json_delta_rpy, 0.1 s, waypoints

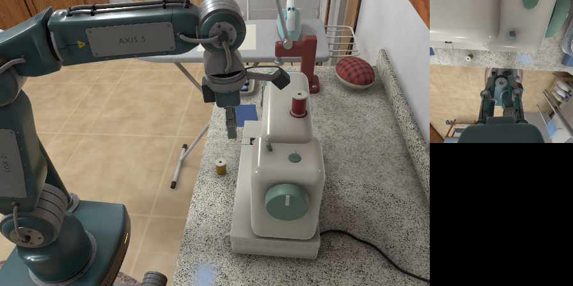R 452 112 312, 4 1 -100, 14 -99 -1, 20. Camera 543 -401 736, -18 73 -66, 98 17 -8

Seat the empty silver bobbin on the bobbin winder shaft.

{"arm": {"position": {"x": 69.0, "y": -16.0, "z": 11.9}, "rotation": {"roll": -0.2, "pitch": 0.0, "yaw": -0.1}, "grip": 0.00}}
